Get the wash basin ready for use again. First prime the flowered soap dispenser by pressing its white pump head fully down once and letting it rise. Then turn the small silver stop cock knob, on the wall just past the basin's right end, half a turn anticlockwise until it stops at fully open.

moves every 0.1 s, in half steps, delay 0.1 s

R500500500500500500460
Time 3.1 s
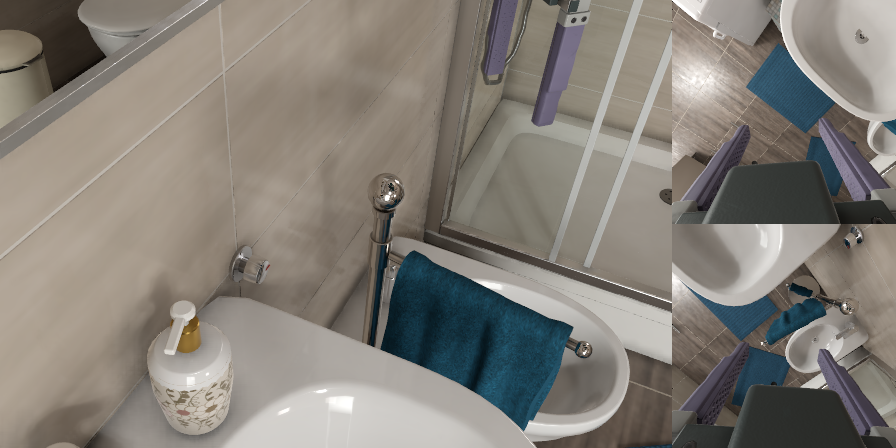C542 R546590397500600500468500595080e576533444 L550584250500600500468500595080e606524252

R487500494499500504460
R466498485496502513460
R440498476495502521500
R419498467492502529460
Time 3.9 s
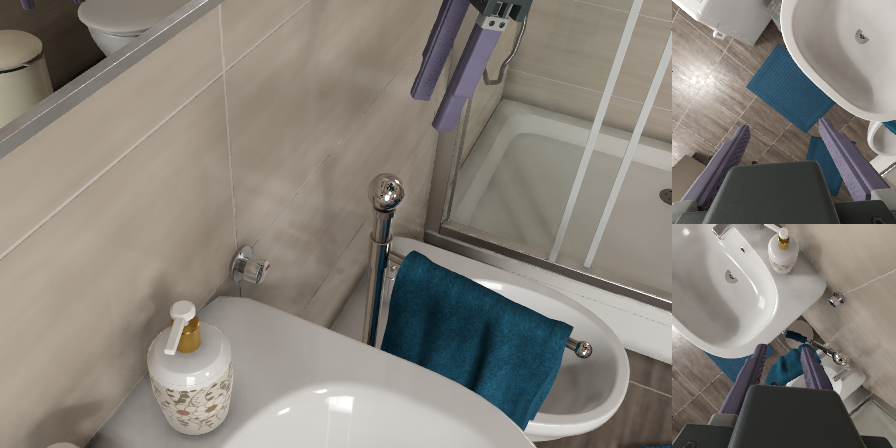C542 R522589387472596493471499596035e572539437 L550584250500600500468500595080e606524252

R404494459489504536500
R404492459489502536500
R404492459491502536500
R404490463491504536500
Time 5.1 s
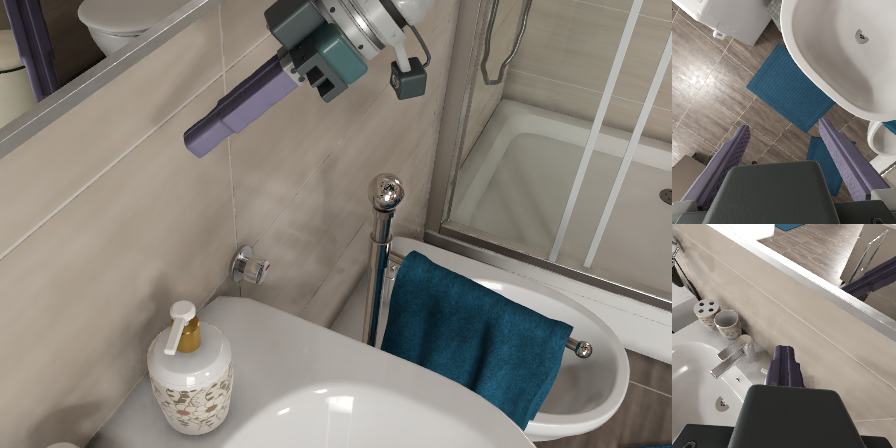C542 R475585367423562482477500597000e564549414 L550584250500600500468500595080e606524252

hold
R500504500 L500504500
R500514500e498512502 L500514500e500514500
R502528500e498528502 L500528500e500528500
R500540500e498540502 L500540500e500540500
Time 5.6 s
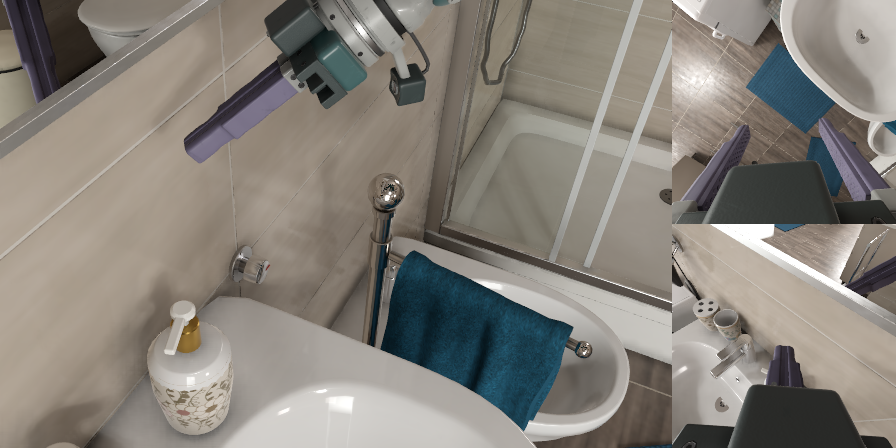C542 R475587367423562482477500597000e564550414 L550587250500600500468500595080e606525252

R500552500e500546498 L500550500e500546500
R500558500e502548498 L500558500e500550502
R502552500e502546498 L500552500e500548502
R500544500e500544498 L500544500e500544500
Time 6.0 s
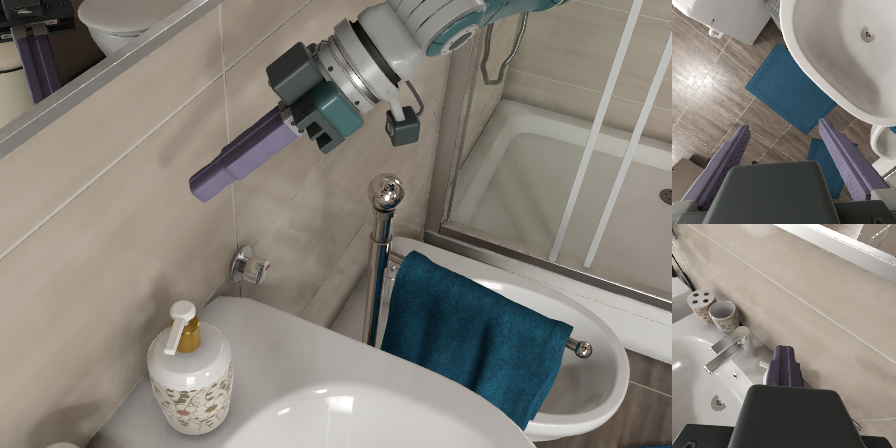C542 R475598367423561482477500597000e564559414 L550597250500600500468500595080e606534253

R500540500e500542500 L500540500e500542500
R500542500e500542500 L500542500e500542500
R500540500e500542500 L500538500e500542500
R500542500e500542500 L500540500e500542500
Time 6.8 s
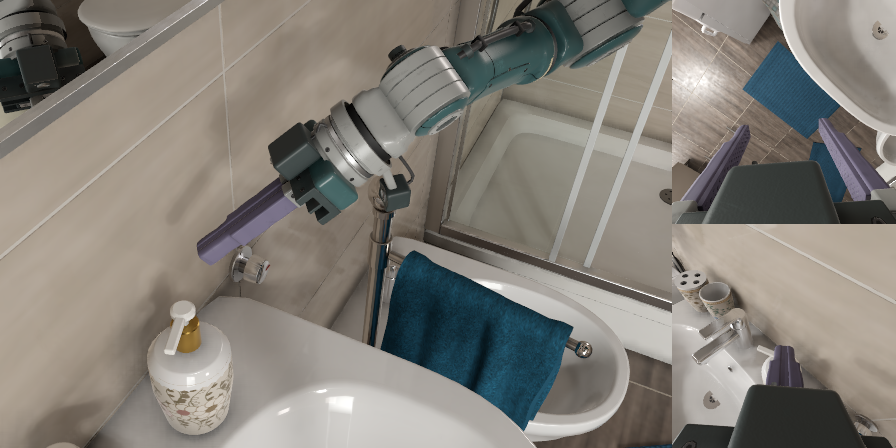C542 R475616367423561482477500597000e564577413 L550615250500600500468500595080e606552253

R500528500e497538505 L500528500e502536498
R500516500e498526502 L500516500e500524498
hold
hold
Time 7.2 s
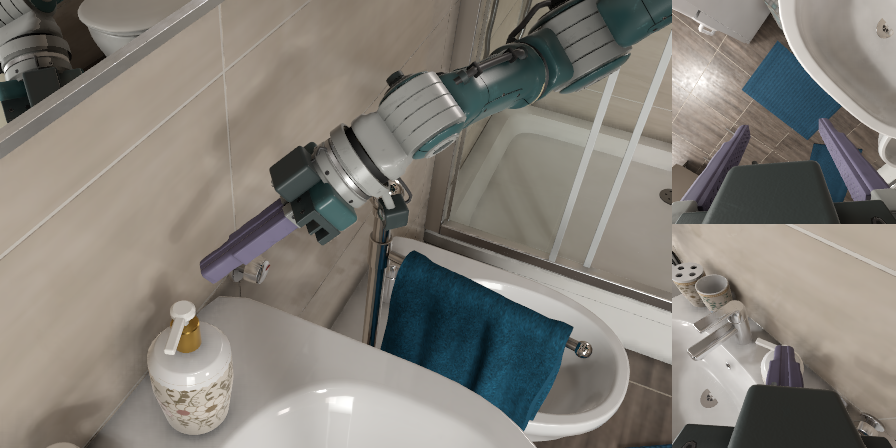C542 R475621367423562482477500597000e564585414 L550620250500600500468500595080e606560252

R500502500
hold
hold
R482512498
R463524497
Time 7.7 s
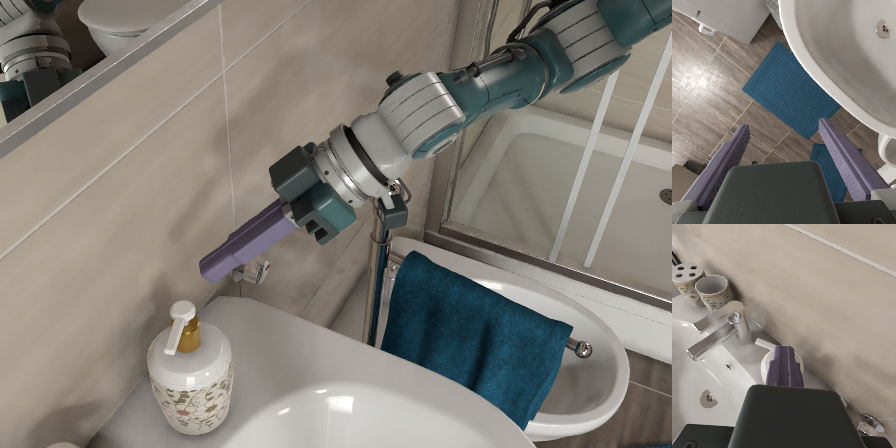C542 R475621367423562482477500597000e564585414 L550620250500600500468500595080e606560252

R461536495
R473544498
R486544500
R496536501
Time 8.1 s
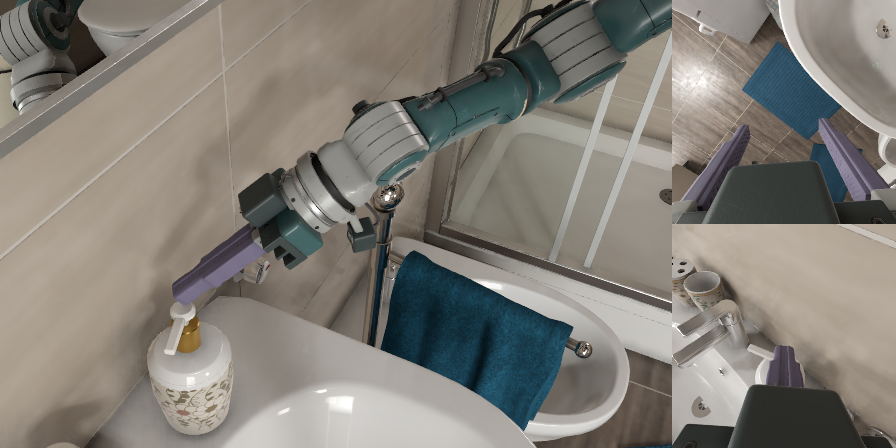C542 R468629367423562482477500597000e561584408 L550620250500600500468500595080e606560252

R502528500
R506528503
R510526503
R512526502
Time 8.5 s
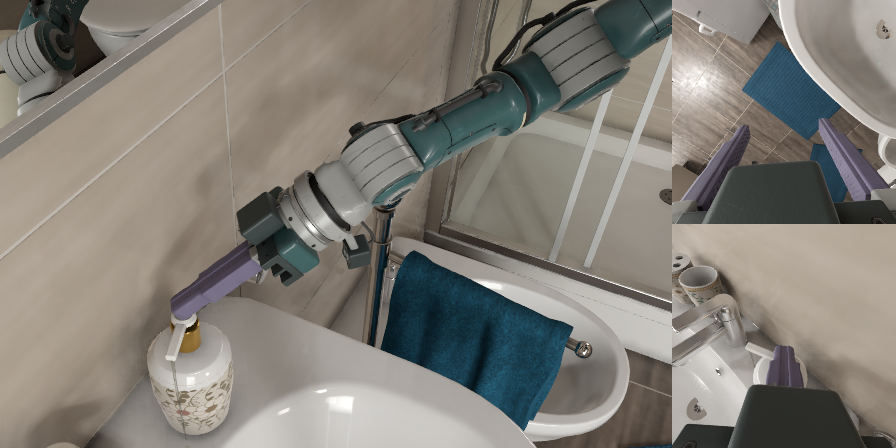C542 R468633366423560481477500597000e561585405 L550620250500600500468500595080e606560252

R510522503
hold
hold
hold
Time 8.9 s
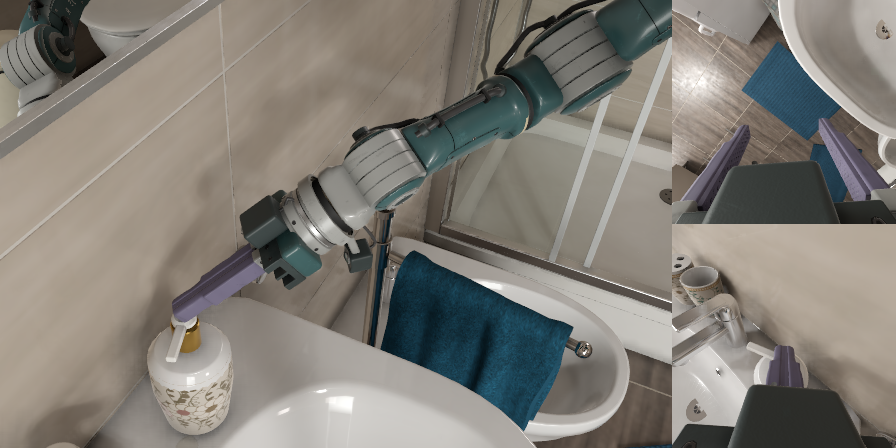C542 R468633366422559481477500597000e562585405 L550620250500600500468500595080e606560252

hold
hold
hold
R509520505
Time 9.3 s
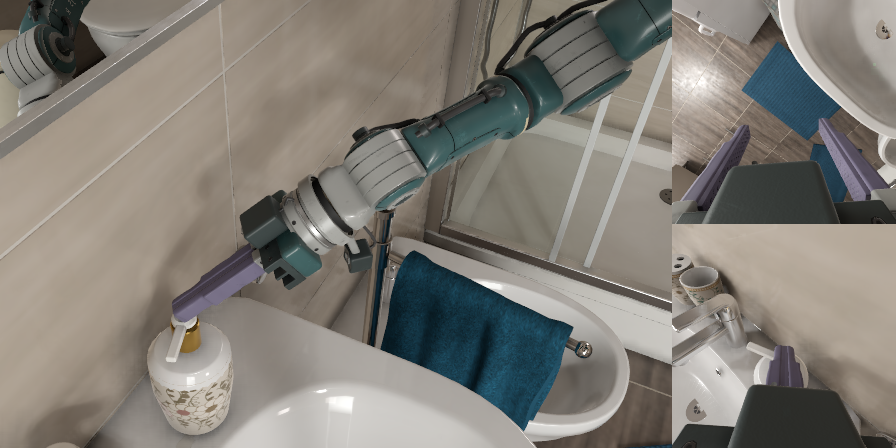C542 R468633366422559481477500597000e562586405 L550620250500600500468500595080e606560252

R506506503
R503488504
R502466502
R507456505499502496540
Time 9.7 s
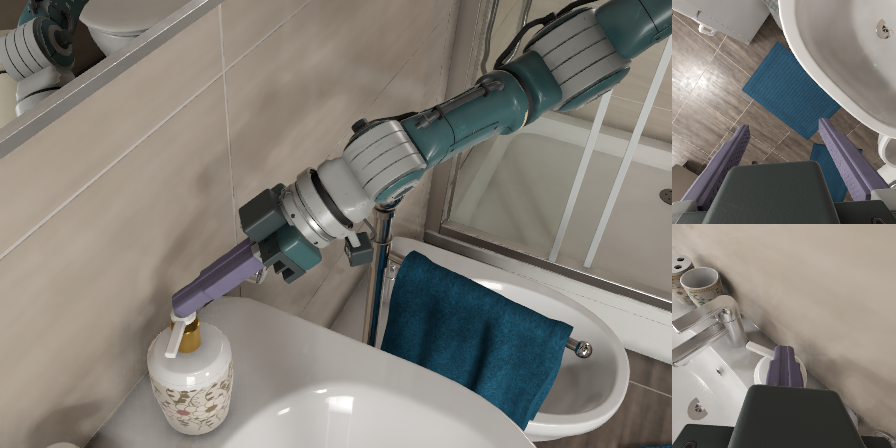C542 R468631367423561482477500597000e561585406 L550620250500600500468500595080e606560252

R517460522494508501540
R528472543489516506540
R536486558483524508540
R536494568481528509537
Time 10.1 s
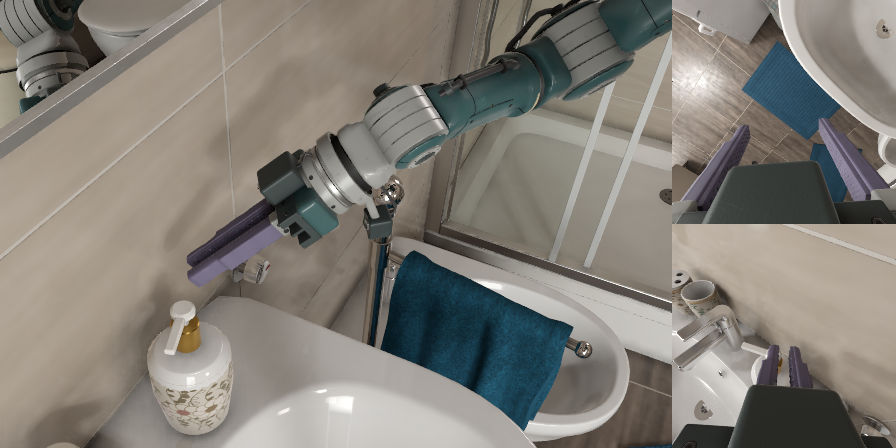C542 R473624373420559484485505599016e564586412 L550620250500600500468500595080e606560252

R534500574479528509500
R535502576479528509500
R534506574479528509500e560512528
R534512574481528509500
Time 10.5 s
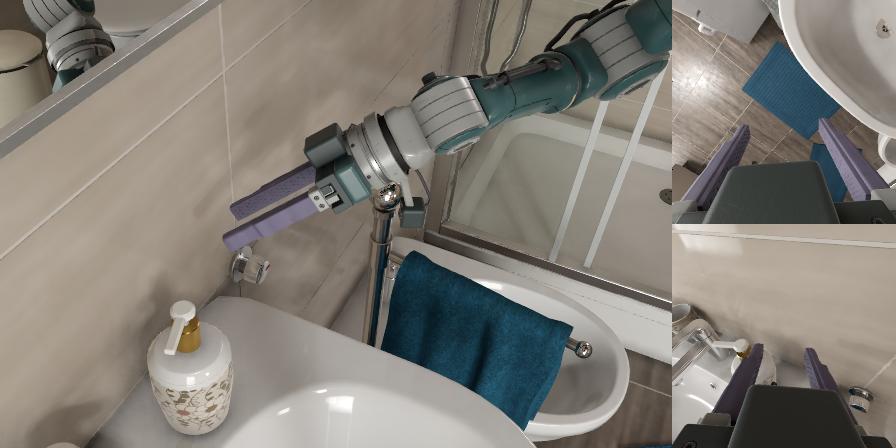C542 R480624388415552493504520598048e577590420 L550620250500600500468500595080e606560252

R533516576481528509500
R532522574479528509500
R530528571479528511500
R529534567481528509500
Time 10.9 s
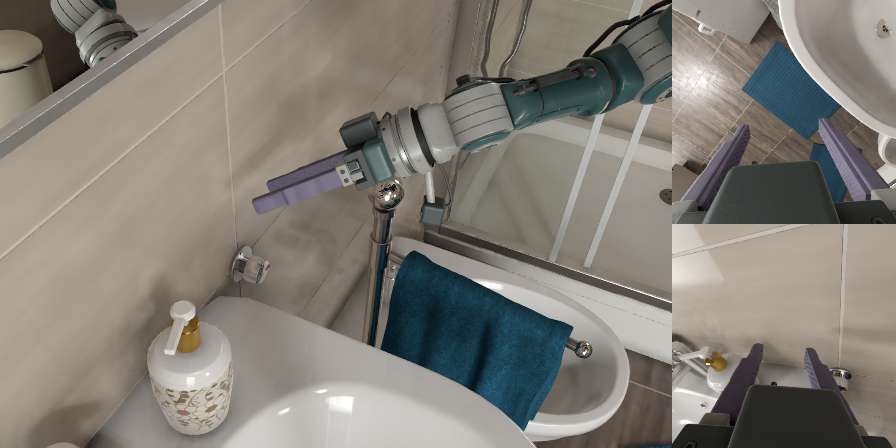C542 R487627403411546502521535591048e590593423 L550620250500600500468500595080e606560252

R526546561481528509500
R521554554481528509500
R515554534485524508500
R508544517489518506500
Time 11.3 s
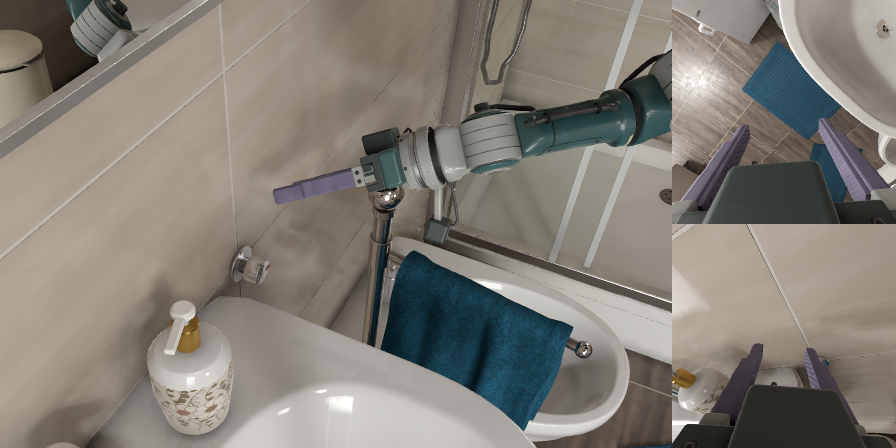C542 R492637415410542514535549580048e598597415 L550620250500600500468500595080e606560252

R503526504492510503500
hold
R500500500
hold
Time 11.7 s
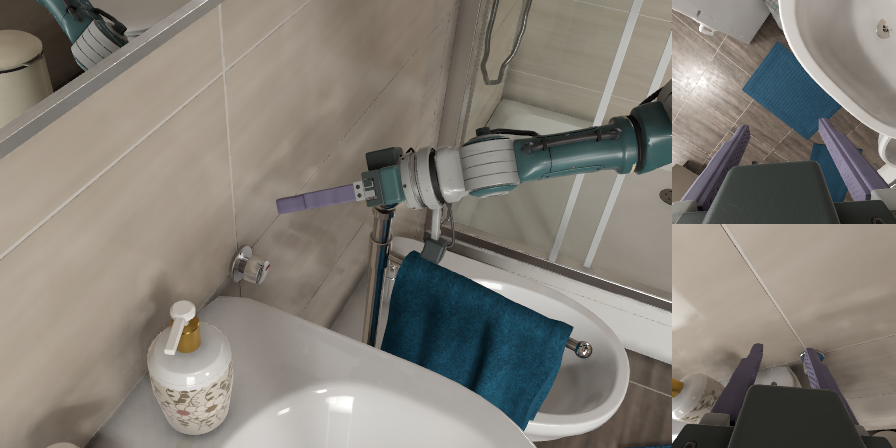C542 R492642416410540517539553575048e599599406 L550620250500600500468500595080e606560252

hold
R500504500 L500504500
R500514500e499514504 L500514500e500514500
R500530500e501532506 L500530500e500530500
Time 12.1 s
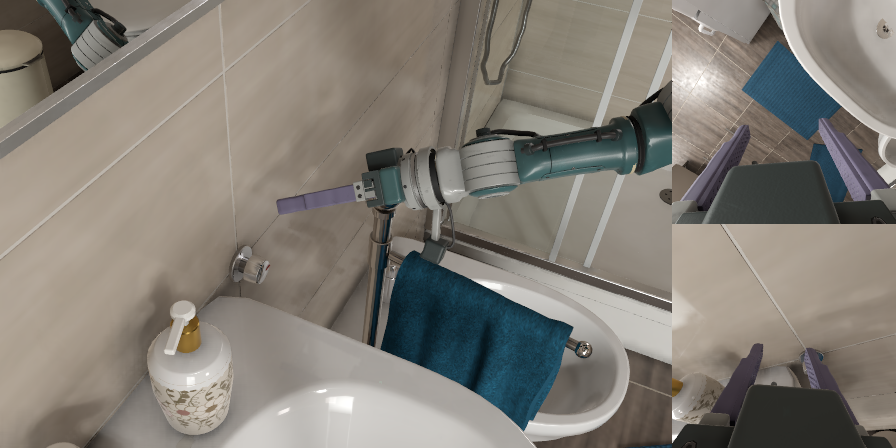C542 R493642416410540518539553575048e599599406 L550620250500600500468500595080e606560252

R500544500e500544502 L500544500e500544500
R500554500e497546492 L500554500e500548502
R500552500e497544492 L500552500e500546502
R500546500e497544496 L500546500e500544500
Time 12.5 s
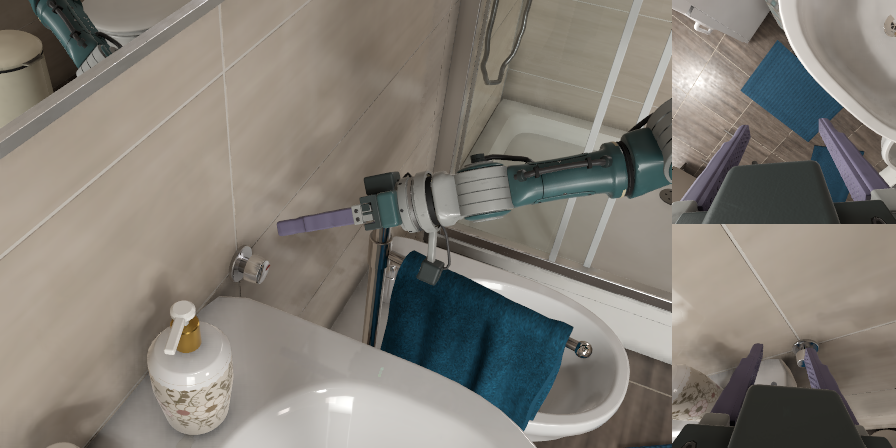C542 R493652417410541518539553575048e598607406 L550630250500600500468500595080e606568253

R500544500e500544500 L500542500e500544500
R500544500e500544500 L500544500e500544500
R500544500e500544500 L500544500e500544500
R500542500e500542502 L500542500e500542500
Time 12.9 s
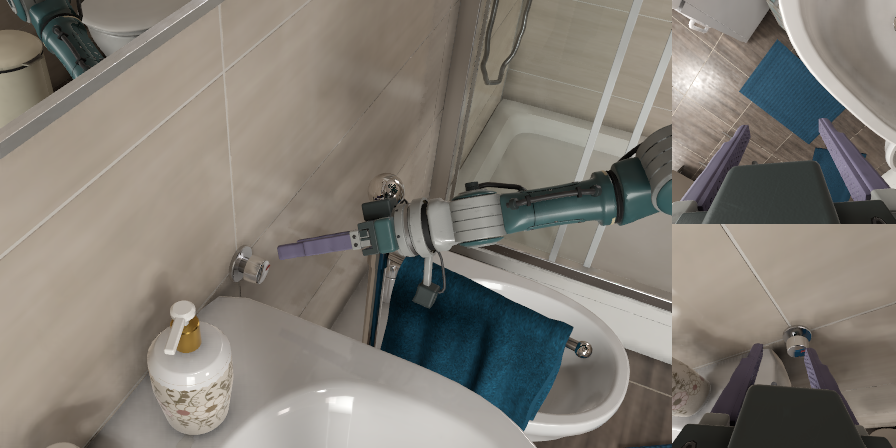C542 R492661416410541518539553575048e598616405 L550640250500600500468500595080e606577253

R500542500e500542502 L500540500e500542500
R500534500e503540508 L500532500e500538498
R500520500e504532512 L500520500e500528498
Re503514508
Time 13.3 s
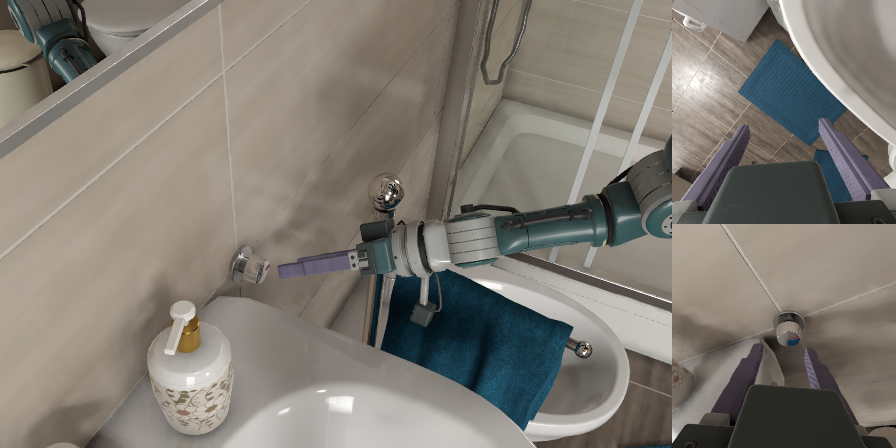C542 R492669416410541518539553575048e598625406 L550647250500600500468500595080e606586253

hold
hold
hold
hold
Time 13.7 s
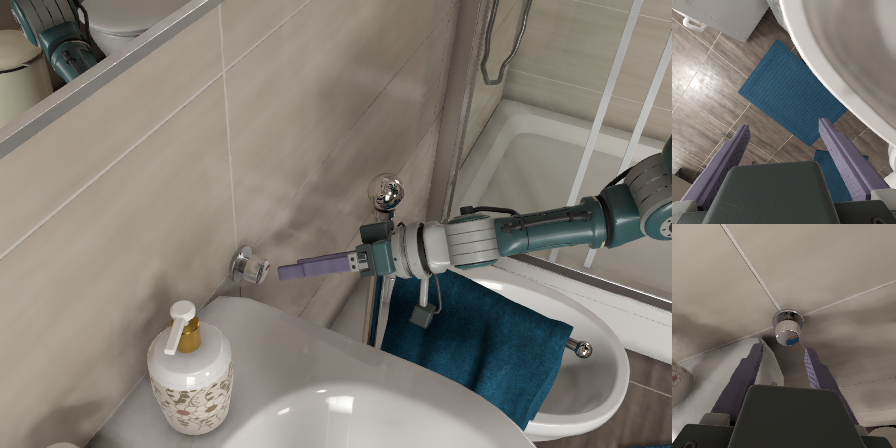C542 R492669417410541518539553575048e599626407 L550648250500600500468500595080e606587252

R487506506487502506500
R474514514471504512500
R468516518463504513500
R468514518461504513500
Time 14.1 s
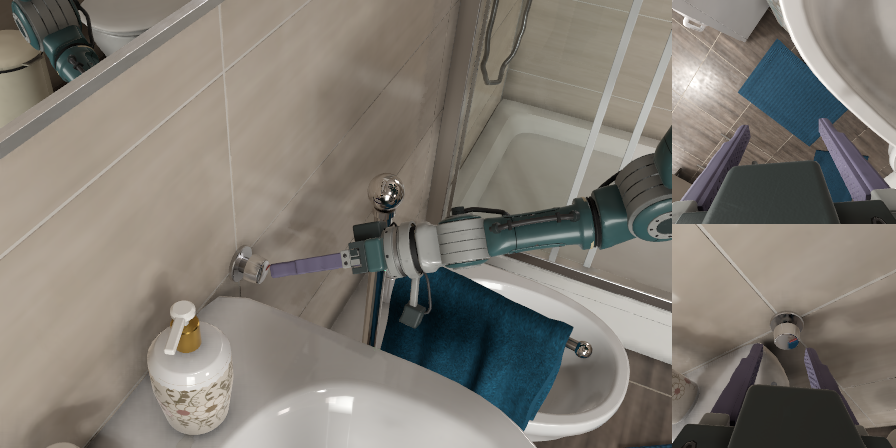C542 R489671418408538514537565567048e596626406 L550648250500600500468500595080e606587252

R468514515456504516500
R467514507450504519500
R472510504454504516500
R482506502463502513494
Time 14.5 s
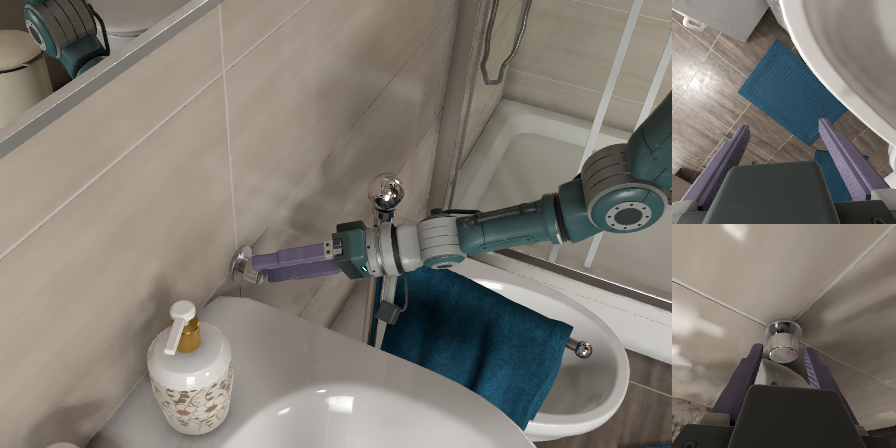C542 R482674420405530505529587541048e585625407 L550648250500600500468500595080e606587252

R492504501481502507500
hold
R500502498500500498500
R500500498500500500494
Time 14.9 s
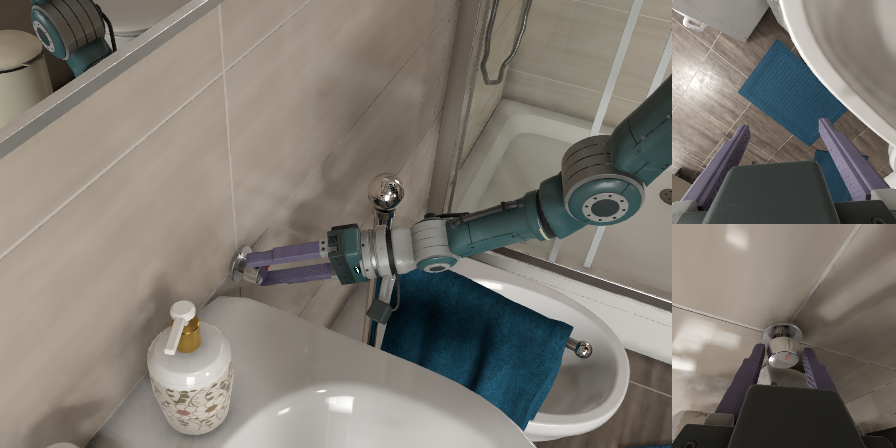C542 R480674421403526503526592529042e579622408 L550648249500600500468500595080e606587252

R500500500500500500500
R500502500500500498494
hold
R502504502504500497494
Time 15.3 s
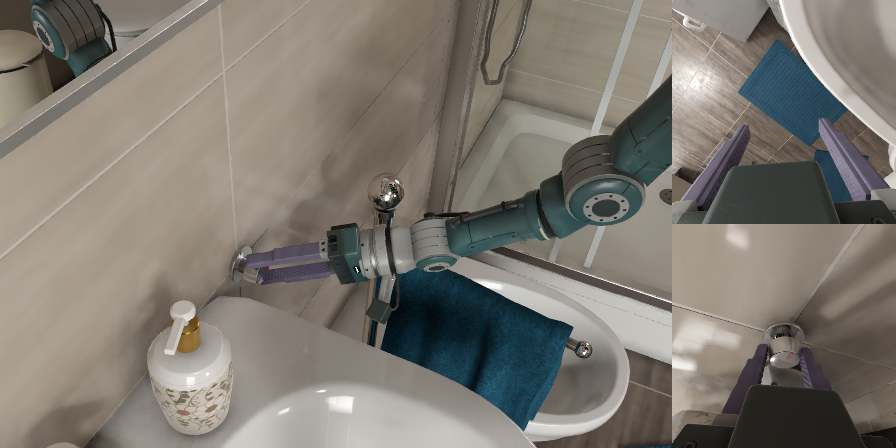C542 R480674420403526503526592529037e579623408 L550648250500600500468500595080e606587252

R502504502523498491500
R502504502548496483500
R502506502567494477500
R502506502577492471500
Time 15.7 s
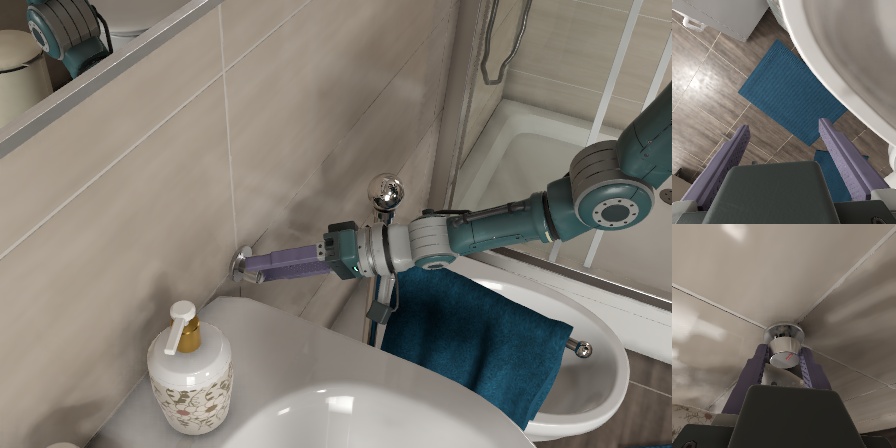C542 R480674421406532508532581549037e581623407 L550648250500600500468500595080e606587252

R502506502579490469500
R502506502580488467500
R502506502580486465500e490498489
R503504504580484463500
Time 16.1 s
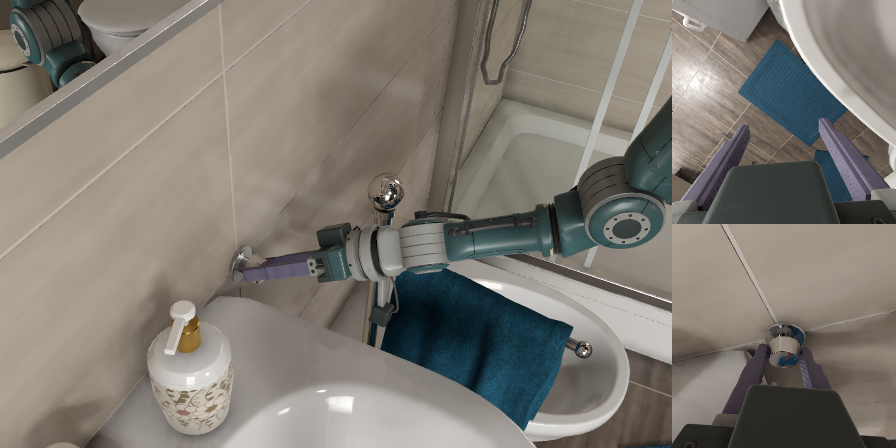C542 R480674421413544524541534584037e583625401 L550648250500600500468500595080e606587252

R503504504576484463500
R501504504573486462500
R501504504566486463500
R501504504556488466511
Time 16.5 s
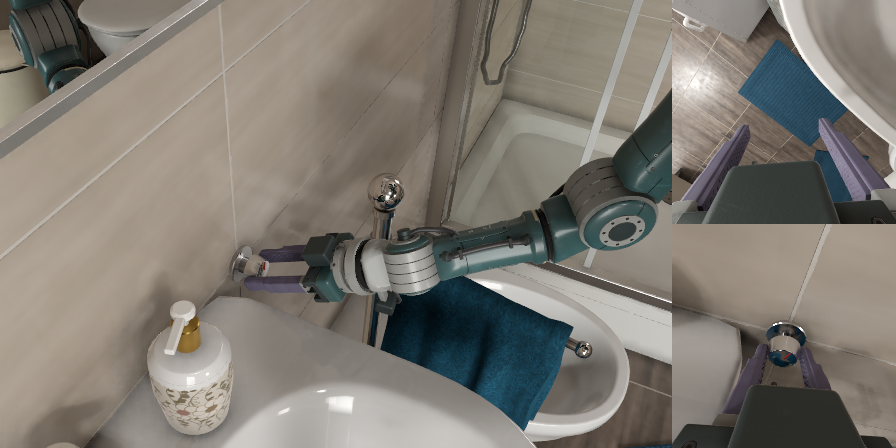C542 R481674421423547542535476591036e579624399 L550648249500600500468500595080e606587252

R499504504535492479500
R499504504
hold
R498500500500496498500
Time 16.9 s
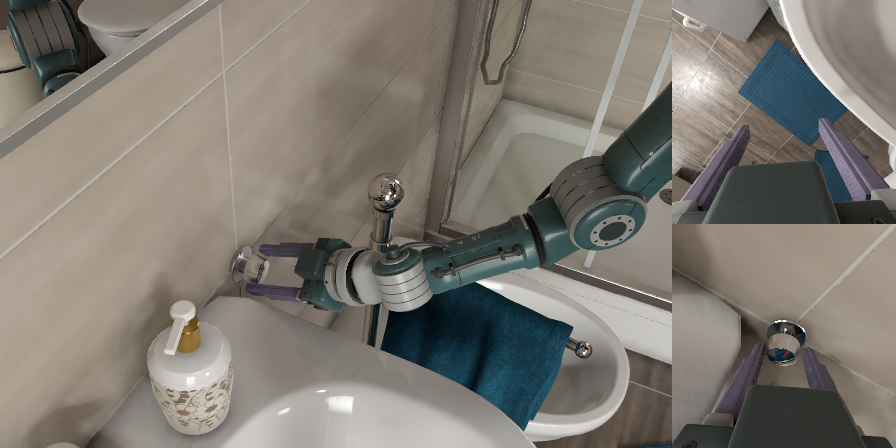C542 R481675422427547550527453584048e574622397 L550648250500600500468500595080e606587252

hold
R500502500496500503500
R500502498472504516500
R500502498446508530500
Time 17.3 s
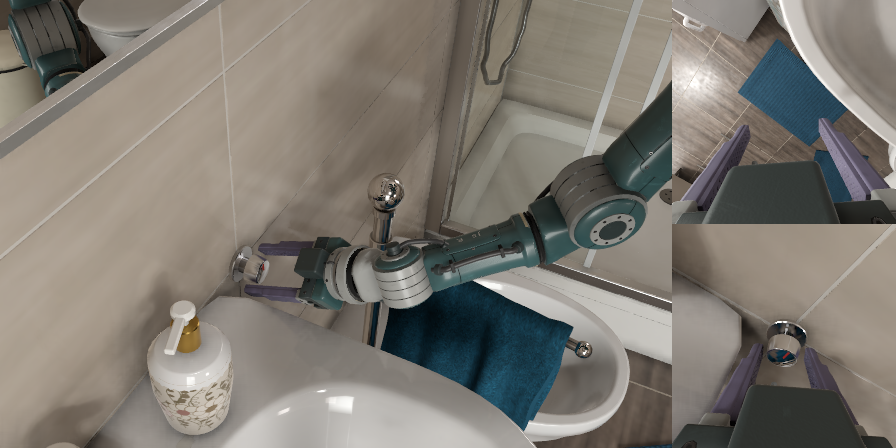C542 R481675422426547548527456586048e575622398 L550648250500600500468500595080e606587252

R500500498425512539500
R498498498415514542500
R498498498409514545500
R498498498407514543500
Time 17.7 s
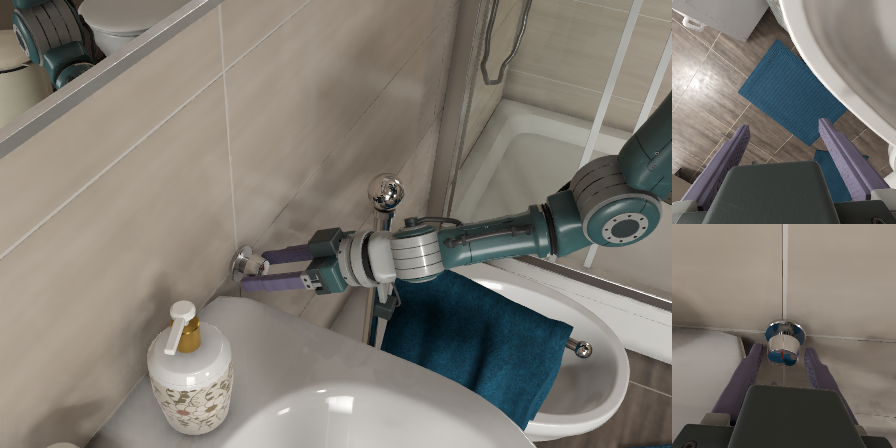C542 R481675421416546528540517590048e581624401 L550648250500600500468500595080e606587252

R499500496404514539500
R498498498406512537500
R500498500414508532500
R500496500427506526494
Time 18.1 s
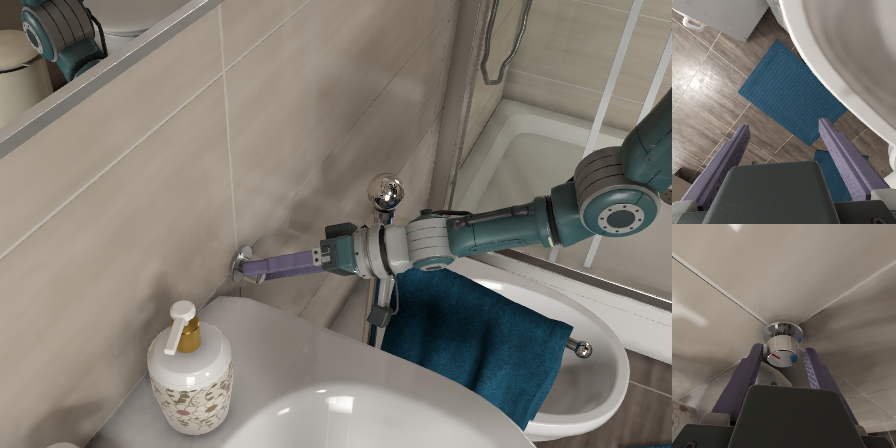C542 R480675421406534509533578553048e582624405 L550648250500600500468500595080e606587252

R500498500456504516500
hold
R500500498498500502494
R500500500500498500494
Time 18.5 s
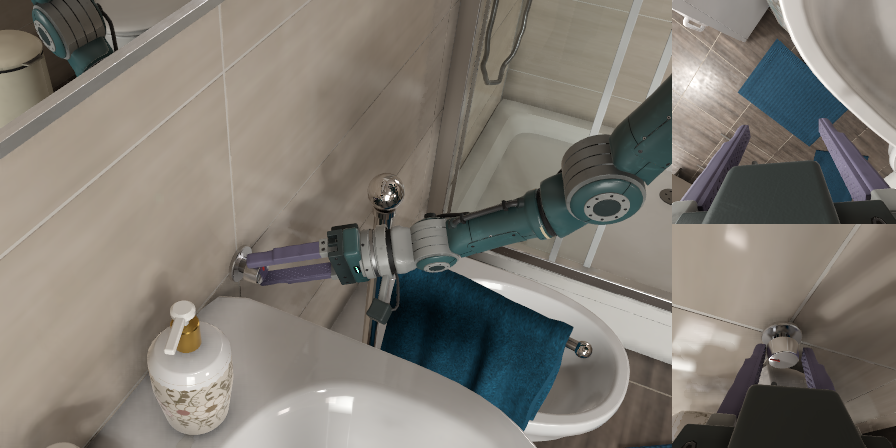C542 R480674421403526503526592529039e579623408 L550648250500600500468500595080e606587252

R500502500500500498494
hold
hold
R500504500504500497494
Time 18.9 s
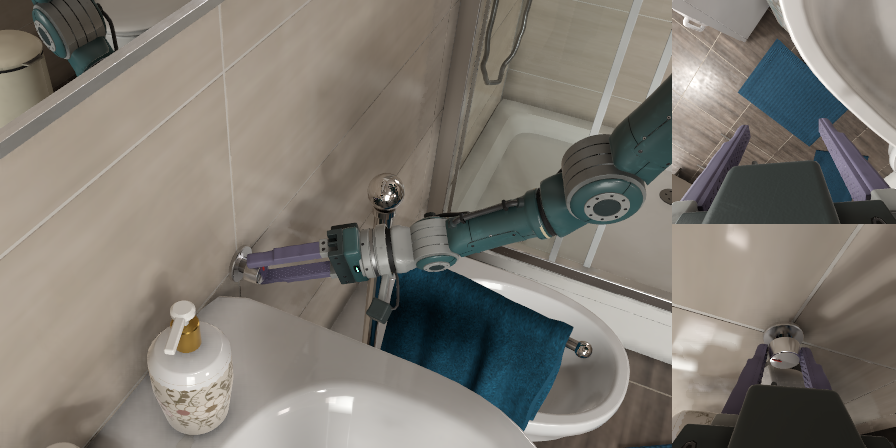C542 R480674421403526503525592529037e579623408 L550648250500600500468500595080e606587252

R500504500525498491500
R500506500548496481500
R502506500567492475500
R502506502577490471500
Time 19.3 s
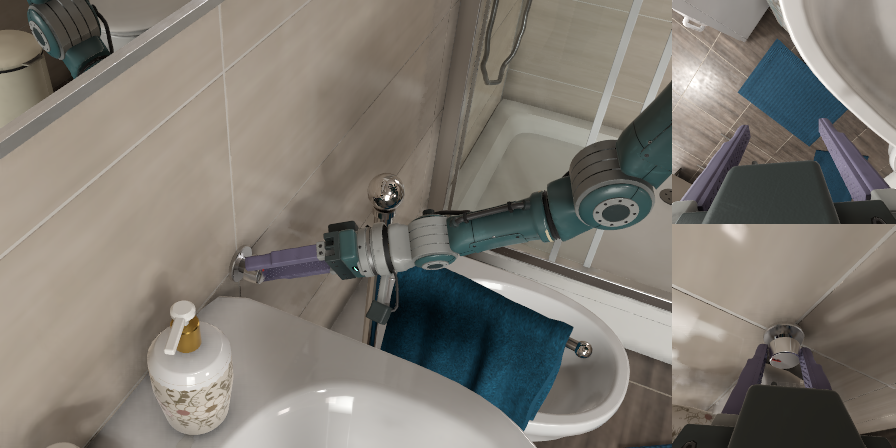C542 R480674421406532508532582548037e581624407 L550648250500600500468500595080e606587252

R502506502581488469500
R502506502580488467500
R502506502580488465500e489498481
R502506502580486465500
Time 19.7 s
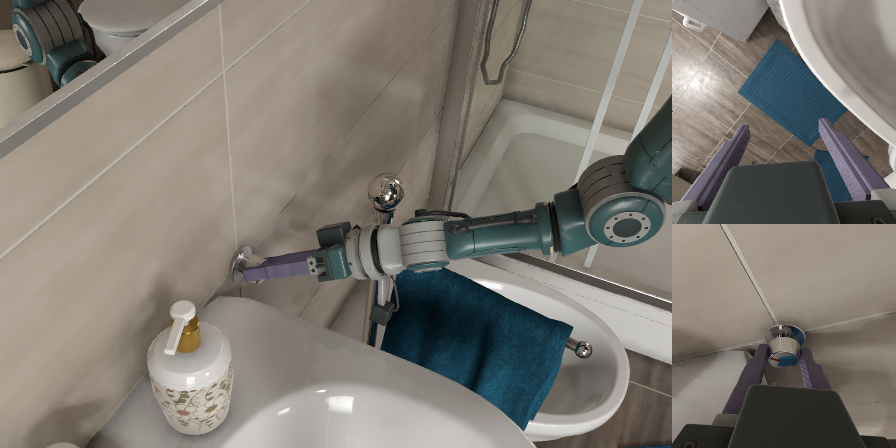C542 R480674421413544523540535584037e583625402 L550648250500600500468500595080e606587252

R503506504577484461500
R503506504575484459500
R501506504570486462500
R501506504558488466500
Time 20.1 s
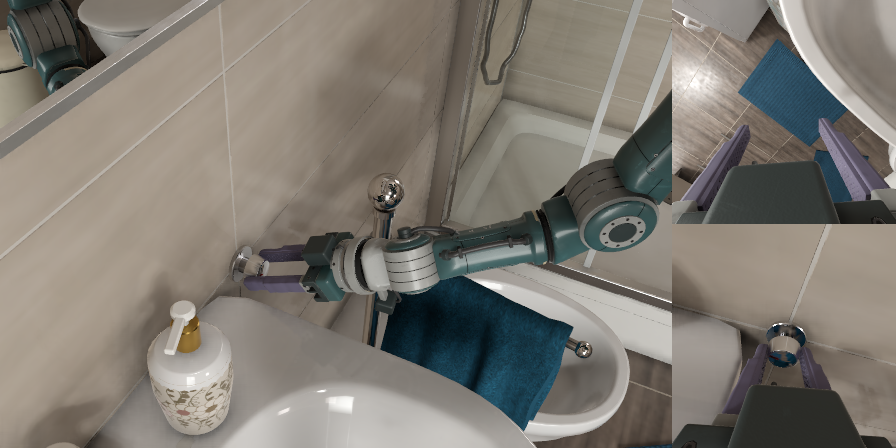C542 R481674421423547542534476591037e579624399 L550648249500600500468500595080e606587252

R501504504533492477500
hold
R498504502506496497500
hold
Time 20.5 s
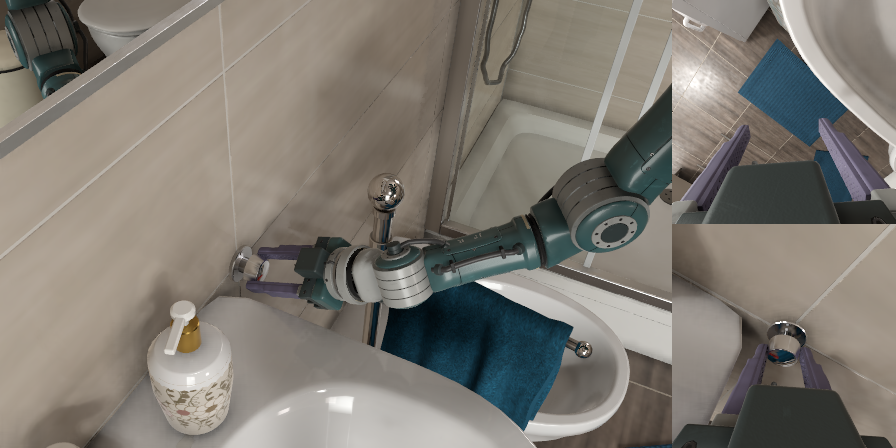C542 R481675421427547549528455585037e575622397 L550648249500600500468500595080e606587252

hold
hold
R498502502501498496511
hold
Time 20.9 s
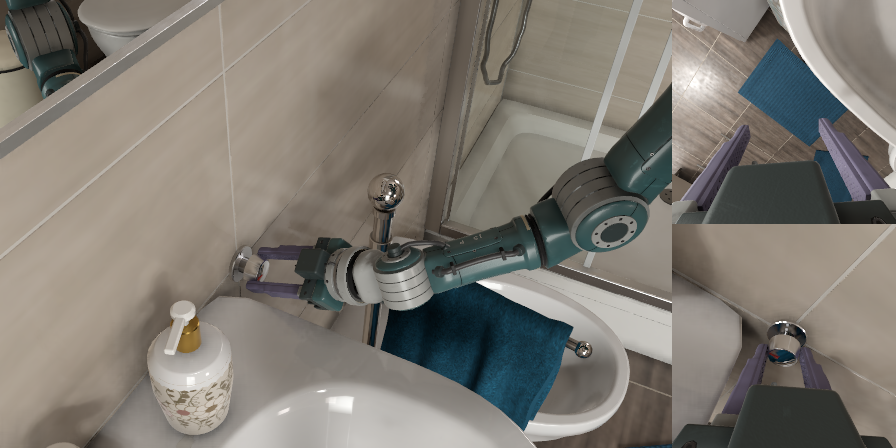C542 R481675421426547549527454585037e575622397 L550648249500600500468500595080e606587252

R498502502502498498500
hold
hold
hold
